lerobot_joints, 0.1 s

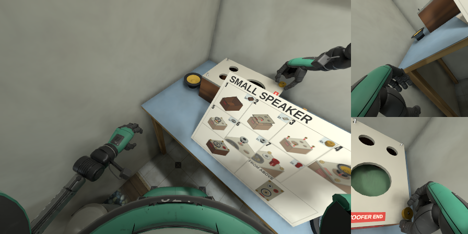R joints 109 78 -115 86 101 -42 -13, 546 -458 149, -1 -1 -100, 96 28 -1, 21, tips 15 22 124, 15 72 125, 6 44 74, -10 40 66, -21 39 60. L joints -31 33 -7 128 14 -22 7, 369 166 -6, 39 -15 -91, -84 35 -41, 46, tips 15 -17 124, 21 -77 125, 4 -77 125, -13 -77 121, -27 -79 109. Torso joints 264. Base. Head 0 50. Camera 122 -10 528, 56 1 -83, 0 -100 -1
{"right_j1.pos": 109.1, "right_j2.pos": 78.1, "right_j3.pos": -114.7, "right_j4.pos": 86.1, "right_j5.pos": 100.7, "right_j6.pos": -42.4, "right_j7.pos": -13.2, "right_grip.pos": 22, "right_thumb_x.pos": 15.1, "right_thumb_y.pos": 22.1, "right_thumb_z.pos": 124.2, "right_index_x.pos": 15.3, "right_index_y.pos": 71.9, "right_index_z.pos": 125.2, "right_middle_x.pos": 6.5, "right_middle_y.pos": 43.6, "right_middle_z.pos": 74.2, "right_ring_x.pos": -9.5, "right_ring_y.pos": 40.1, "right_ring_z.pos": 66.2, "right_little_x.pos": -21.2, "right_little_y.pos": 38.6, "right_little_z.pos": 59.8, "left_j1.pos": -31.5, "left_j2.pos": 33.3, "left_j3.pos": -7.3, "left_j4.pos": 127.6, "left_j5.pos": 14.1, "left_j6.pos": -21.9, "left_j7.pos": 7.5, "left_grip.pos": 47, "left_thumb_x.pos": 15.2, "left_thumb_y.pos": -16.8, "left_thumb_z.pos": 124.2, "left_index_x.pos": 21.1, "left_index_y.pos": -77.3, "left_index_z.pos": 124.9, "left_middle_x.pos": 3.9, "left_middle_y.pos": -77.2, "left_middle_z.pos": 125.5, "left_ring_x.pos": -12.6, "left_ring_y.pos": -77.2, "left_ring_z.pos": 121.5, "left_little_x.pos": -27.3, "left_little_y.pos": -79.3, "left_little_z.pos": 109.4, "t1.pos": 264.0, "forward.pos": 0.0, "left.pos": 0.0, "turn_left.pos": 0.0, "pan.pos": -0.1, "tilt.pos": 50.0}

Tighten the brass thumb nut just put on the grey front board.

{"right_j1.pos": 109.2, "right_j2.pos": 78.1, "right_j3.pos": -114.6, "right_j4.pos": 86.0, "right_j5.pos": 100.8, "right_j6.pos": -42.7, "right_j7.pos": -13.3, "right_grip.pos": 22, "right_thumb_x.pos": 15.1, "right_thumb_y.pos": 22.0, "right_thumb_z.pos": 124.2, "right_index_x.pos": 15.3, "right_index_y.pos": 72.1, "right_index_z.pos": 125.1, "right_middle_x.pos": 6.4, "right_middle_y.pos": 43.4, "right_middle_z.pos": 73.4, "right_ring_x.pos": -9.6, "right_ring_y.pos": 40.1, "right_ring_z.pos": 66.1, "right_little_x.pos": -21.0, "right_little_y.pos": 38.6, "right_little_z.pos": 59.9, "left_j1.pos": -31.5, "left_j2.pos": 33.3, "left_j3.pos": -7.3, "left_j4.pos": 127.6, "left_j5.pos": 14.1, "left_j6.pos": -21.9, "left_j7.pos": 7.5, "left_grip.pos": 48, "left_thumb_x.pos": 15.2, "left_thumb_y.pos": -16.6, "left_thumb_z.pos": 124.2, "left_index_x.pos": 21.2, "left_index_y.pos": -78.0, "left_index_z.pos": 125.7, "left_middle_x.pos": 4.4, "left_middle_y.pos": -77.6, "left_middle_z.pos": 125.4, "left_ring_x.pos": -12.6, "left_ring_y.pos": -77.3, "left_ring_z.pos": 121.4, "left_little_x.pos": -27.8, "left_little_y.pos": -79.0, "left_little_z.pos": 109.0, "t1.pos": 264.0, "forward.pos": 0.0, "left.pos": 0.0, "turn_left.pos": 0.0, "pan.pos": -0.1, "tilt.pos": 49.9}
